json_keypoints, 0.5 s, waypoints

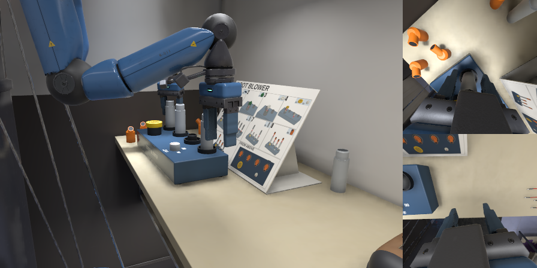R 444 -289 167, 3 -1 -100, 31 -95 2, 60. L 428 264 136, 8 12 -99, 80 -59 -1, 56. Base. Camera 239 -887 330, 25 94 -24, 97 -26 1
{"right": {"points": [440.5, -287.6, 287.1, 431.3, -250.8, 166.4, 456.5, -327.1, 168.0]}, "left": {"points": [419.4, 249.7, 254.9, 459.1, 240.9, 135.7, 397.8, 286.2, 136.3]}, "base": [0.0, 0.0, 0.000]}

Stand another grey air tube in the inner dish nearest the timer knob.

{"right": {"points": [440.8, -287.5, 287.0, 431.6, -250.7, 166.2, 456.8, -327.0, 167.8]}, "left": {"points": [501.0, 304.4, 262.2, 527.1, 271.7, 142.8, 500.0, 347.2, 143.1]}, "base": [0.2, 0.0, 0.000]}
